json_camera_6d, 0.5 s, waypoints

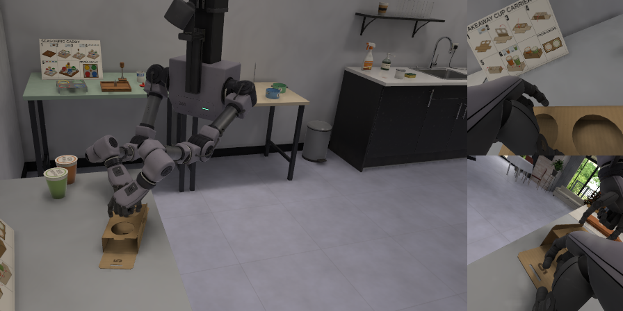R -405 168 1522, 7 92 38, 58 28 -77, 16, tips 16 25 109, 23 68 110, 5 44 74, -11 40 66, -27 37 60. L -364 191 1312, -19 79 59, 84 -18 51, 50, tips 15 -2 124, 24 -90 126, 5 -43 74, -11 -40 66, -27 -38 60. Base. Camera 855, 9 -90 -42
{"right": {"position": [-0.405, 0.168, 1.522], "rotation": [0.814, -0.276, 0.512, 0.577, 0.277, -0.768], "gripper": 0.016, "thumb": [0.016, 0.025, 0.109], "index": [0.023, 0.068, 0.110], "middle": [0.005, 0.044, 0.074], "ring": [-0.011, 0.040, 0.066], "little": [-0.027, 0.037, 0.060]}, "left": {"position": [-0.364, 0.191, 1.312], "rotation": [-0.514, -0.587, 0.626, 0.838, -0.184, 0.514], "gripper": 0.050, "thumb": [0.015, -0.002, 0.124], "index": [0.024, -0.090, 0.126], "middle": [0.005, -0.043, 0.074], "ring": [-0.011, -0.040, 0.066], "little": [-0.027, -0.038, 0.060]}, "base": [0.000, 0.000, 0.000]}

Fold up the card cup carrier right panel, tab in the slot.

{"right": {"position": [-0.407, 0.173, 1.524], "rotation": [0.814, -0.274, 0.512, 0.577, 0.277, -0.769], "gripper": 0.017, "thumb": [0.016, 0.024, 0.108], "index": [0.023, 0.068, 0.110], "middle": [0.005, 0.044, 0.074], "ring": [-0.011, 0.041, 0.067], "little": [-0.027, 0.037, 0.059]}, "left": {"position": [-0.364, 0.201, 1.316], "rotation": [-0.525, -0.582, 0.621, 0.830, -0.189, 0.524], "gripper": 0.050, "thumb": [0.015, -0.001, 0.124], "index": [0.024, -0.090, 0.126], "middle": [0.005, -0.043, 0.075], "ring": [-0.012, -0.040, 0.066], "little": [-0.027, -0.037, 0.059]}, "base": [0.000, 0.000, -0.001]}
